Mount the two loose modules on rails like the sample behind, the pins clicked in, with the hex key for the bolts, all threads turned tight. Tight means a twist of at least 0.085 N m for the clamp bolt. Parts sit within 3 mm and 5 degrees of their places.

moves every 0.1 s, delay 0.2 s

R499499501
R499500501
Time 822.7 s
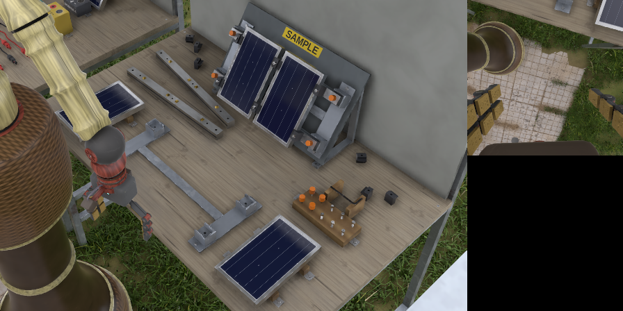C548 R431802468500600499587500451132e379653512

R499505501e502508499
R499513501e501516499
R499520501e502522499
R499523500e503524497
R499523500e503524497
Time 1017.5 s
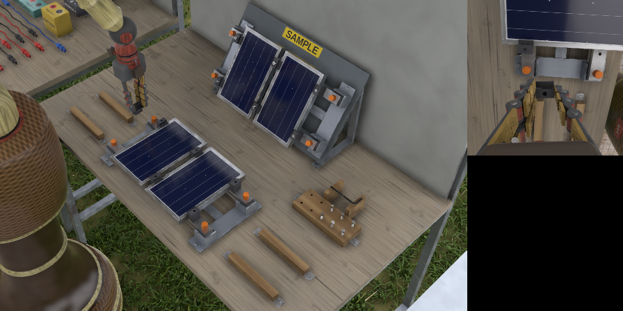C548 R419834611503600500433502426030e360680590

R482503452498506501500
R489511469
R495513485498501501500
R500507495
hold
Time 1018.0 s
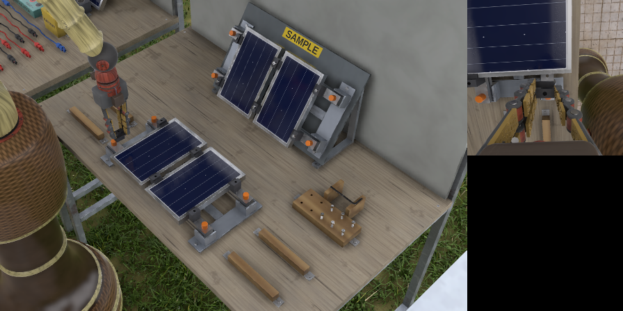C548 R409835585502600499426501433030e355678579

R498498500
hold
hold
hold
R500499501
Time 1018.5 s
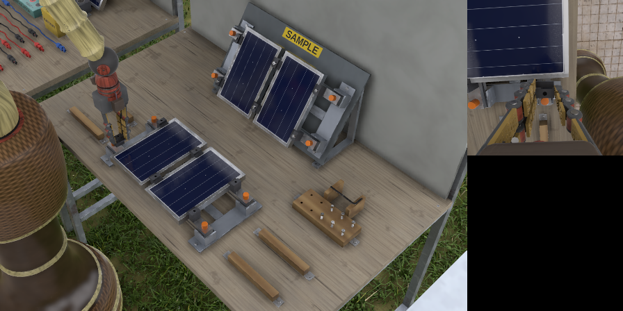C548 R409838583501600498426500433030e357679579

R500499502
hold
hold
hold
R498500500502500497500
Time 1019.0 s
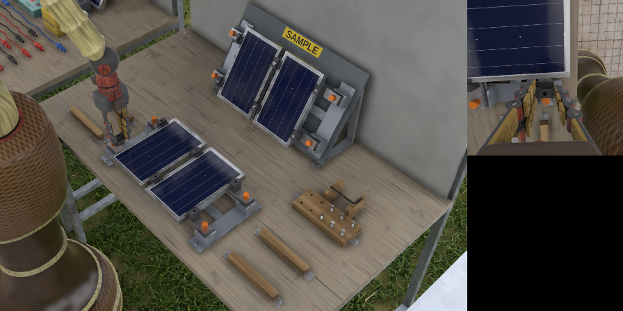C548 R409838583501600498426500433030e357679579

R498502500504500496500
R498505499503499497500
R499508499
R500511500
R500512500
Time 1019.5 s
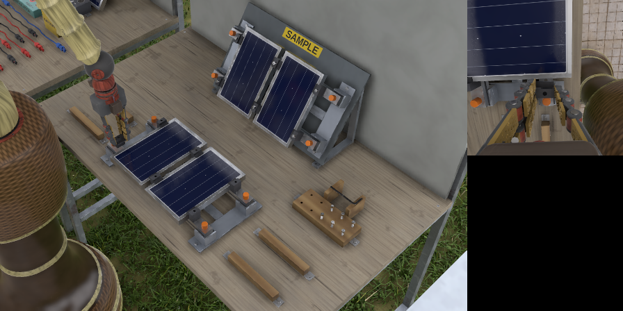C548 R409841583505600502426505433030e357679578

R499510499
R499506498
hold
hold
hold
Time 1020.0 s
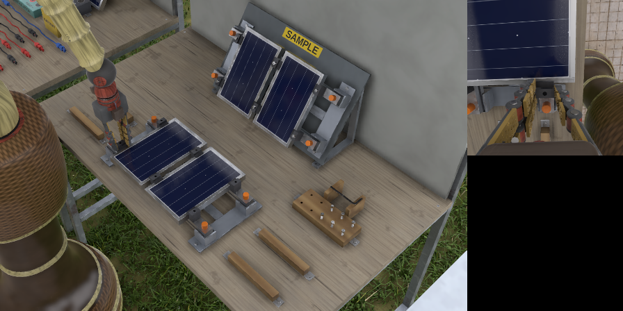C548 R409846583505600502426505433030e362682579

R499499500
R499499500500500500514
hold
hold
hold
hold
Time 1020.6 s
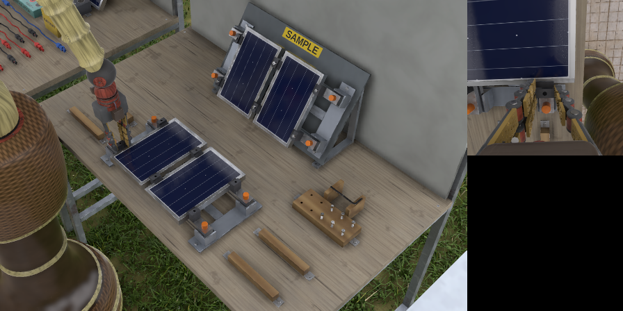C548 R409846583505600501426505433030e362683579

hold
hold
hold
R499497500
R499486500
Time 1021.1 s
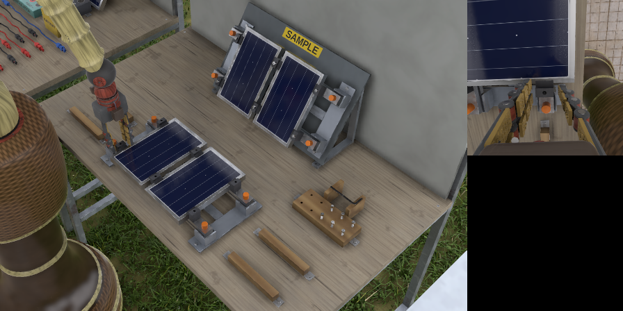C548 R409846583505600502426505433044e362683579

R499474500
R499470500
R498474500
R499484500
hold
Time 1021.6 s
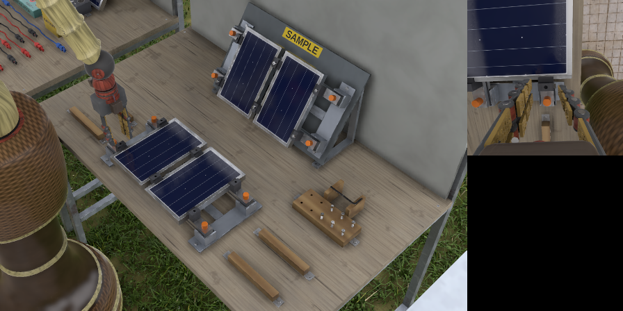C548 R409838583506600502426505433044e355678578

hold
hold
hold
B500497500
B500490500
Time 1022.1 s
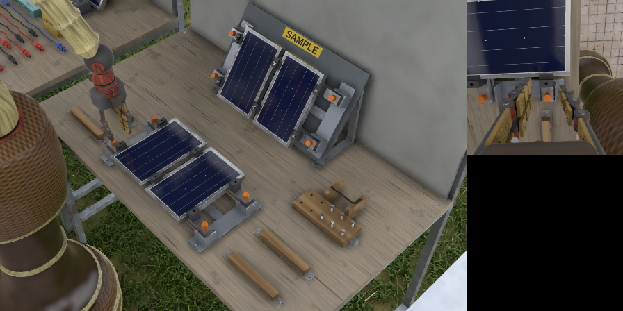C548 R409834583505600501426505433044e352676578

B499483500
B499476500
B499470500
B498463500
B498458499
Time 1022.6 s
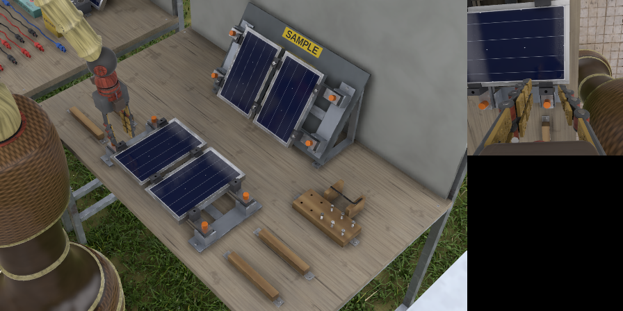C548 R413834578505600501426505433044e356676573

B498453499
B498449499
B498445500
B498442500
B497440500
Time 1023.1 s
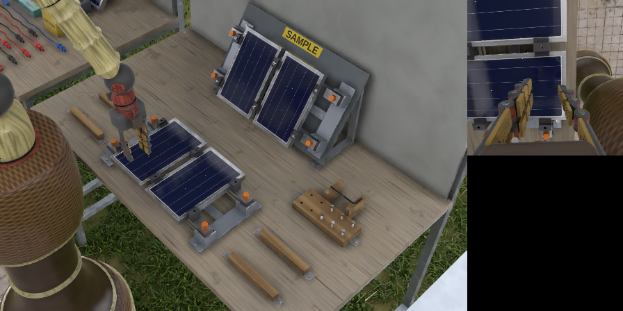C548 R428834560505600501426505433044e371676554

B497439499
B497439499
B498440499
B498441500
B498443500
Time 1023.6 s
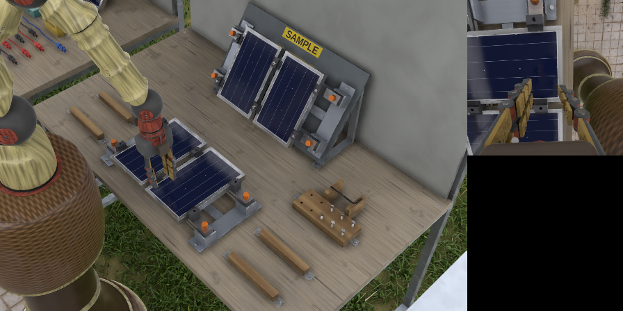C548 R449834534505600501426505433044e391676529

B497446499
B498449499
B498454500
B498459500
B498465500
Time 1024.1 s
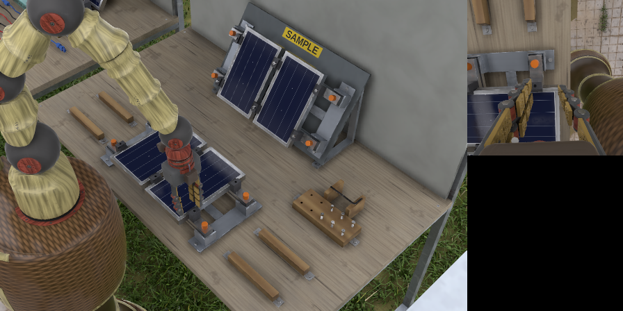C548 R468834510505600502426505433044e410676505

B499471500
B499477500
B500484499
B500491500
hold
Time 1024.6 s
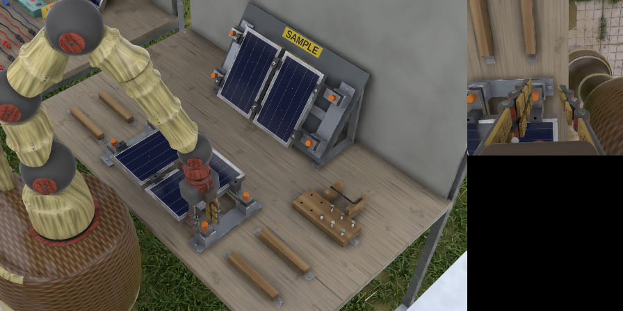C548 R479834496505600502426505433044e421676491

hold
hold
hold
hold
R511500503500494500479
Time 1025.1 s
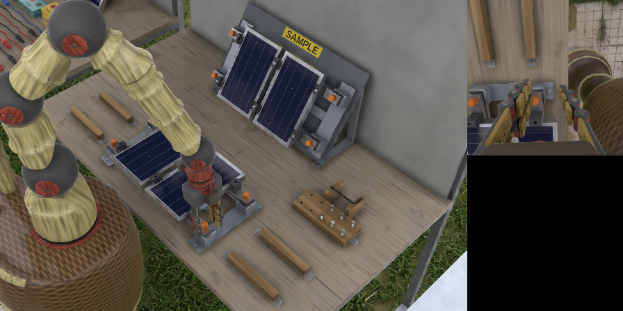C548 R480834495505600501426505433044e423676489

R524502508500486500500
R539504513500478501500
R549506516500472501500
R555507517500470500500
R555507517500469500500
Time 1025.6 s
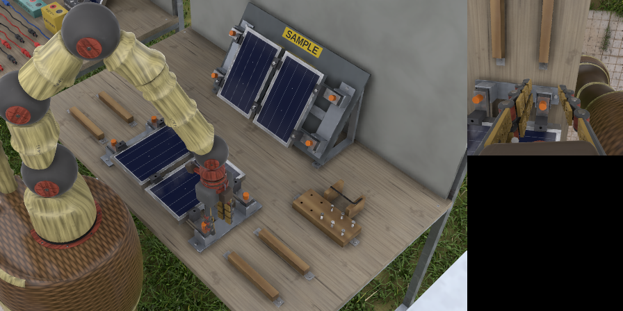C548 R490835498504600502440504420043e431679491

R554505517500468500500
R554505518500468499500
R555506518500469499500
R556506518500469499500
R556506518500469499500
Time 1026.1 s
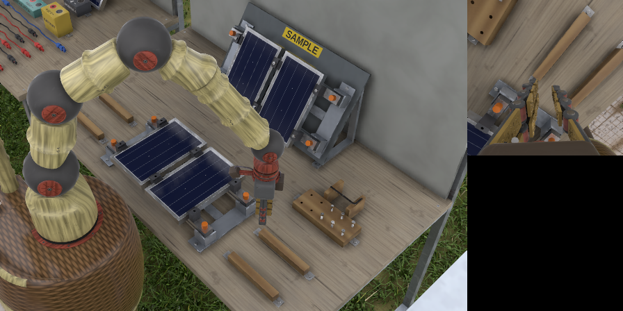C548 R521840507500600502495502400023e453691496

R555506518499469499500
R553506518499469498500
R548507516500472498500
R532511511500481498500
R516515505500490498500
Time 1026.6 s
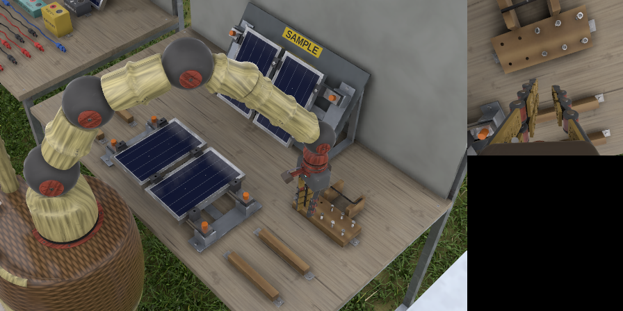C548 R552844517499600500551501414023e473708503

R504510501
hold
hold
R498498500500500500500
hold
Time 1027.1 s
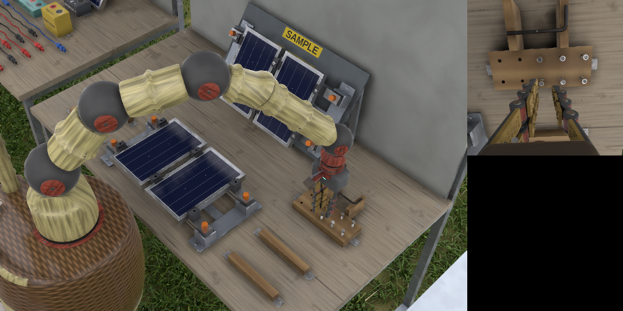C548 R562850521500600500566500425023e479717505

hold
R499503503
R500507506
R500510506500499500500
R500510504
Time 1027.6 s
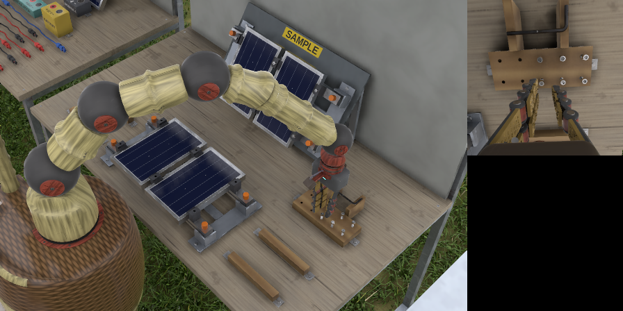C548 R562850521500600500566500425023e480717505

R499508502
R498506500
R498502500
hold
hold
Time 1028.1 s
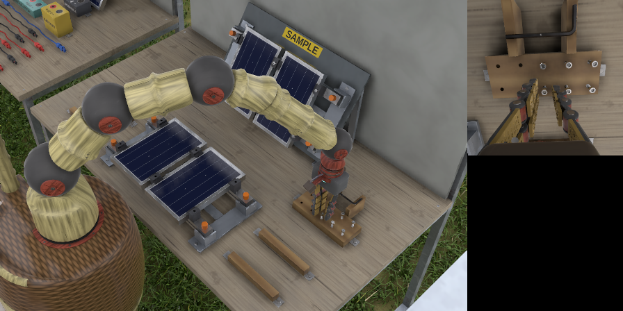C548 R563856523499600500567500426023e482722506

R499498500500500499477
hold
R499498500500500500500
hold
hold
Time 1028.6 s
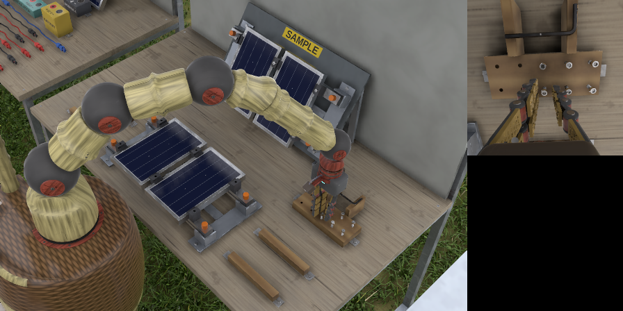C548 R563857523500600500567500426022e482722506

hold
hold
hold
hold
hold
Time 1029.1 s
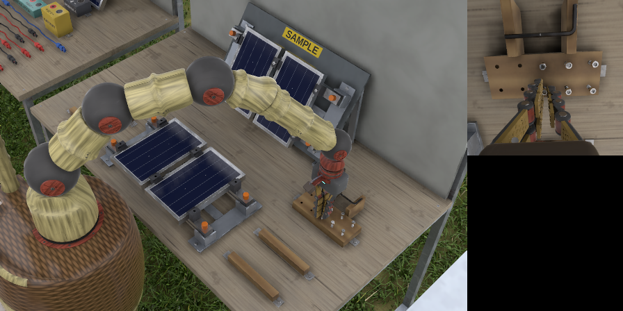C548 R563857523500600500567500426006e482722506

hold
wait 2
R498497500
hold
hold
R498498500
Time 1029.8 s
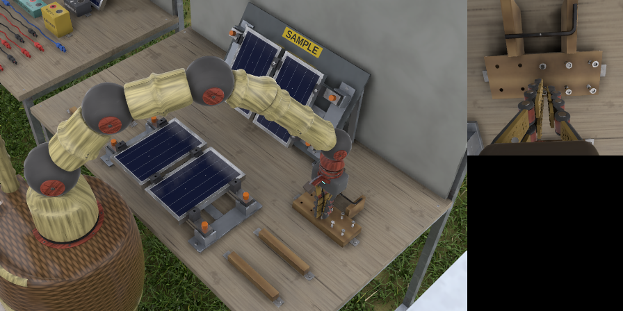C548 R563856523500600500567500426006e482722506

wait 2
R498484500
R498469500
R499451500
R495444502
R484445511
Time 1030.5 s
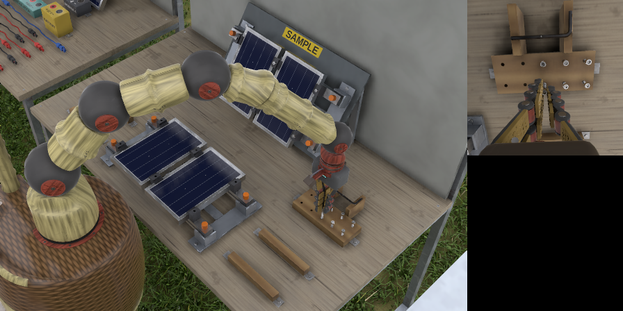C548 R562848523500600500567500426006e480717506

R469456522
R457474531500501501500
R450489536
R447498537500501501500
R448498536
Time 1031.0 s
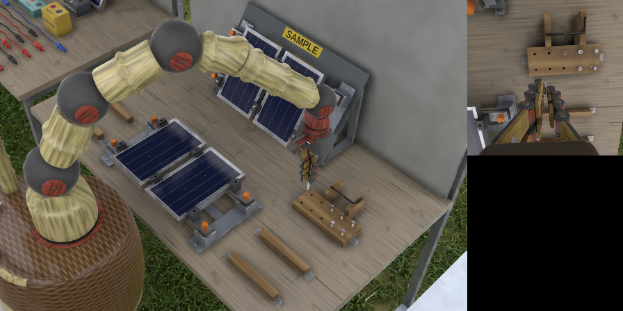C548 R551827531501600500567500425006e465700508

R447498536500501501500
R447497537500502501500
R446497537
R447498537
R447498537501501501500
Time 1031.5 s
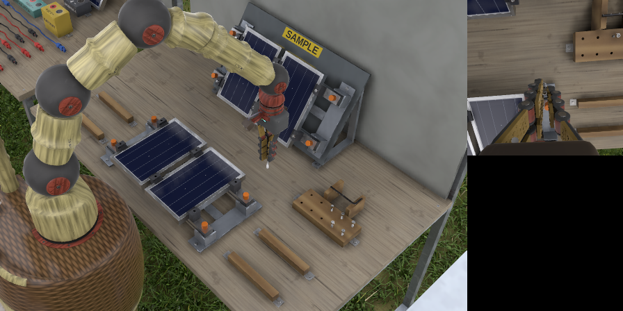C548 R520826553501600499565499424006e449690516

R447498536
R448497536501501501500
R448498536500501501500
R448498537500501501500
R448498537501501501500
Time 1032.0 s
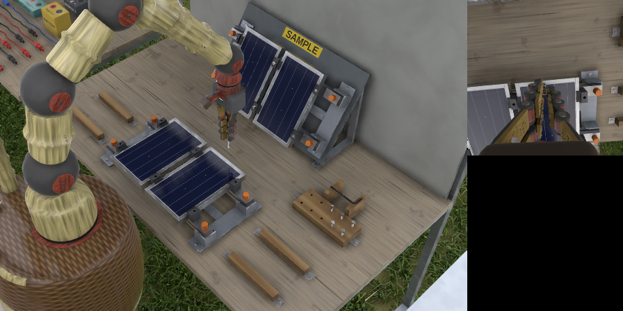C548 R492826573501600500563499423006e434685523

R449498536501501501500
R448498535501501501500
R448498536501501501500
R449498536501501501500
R450498536501501501500
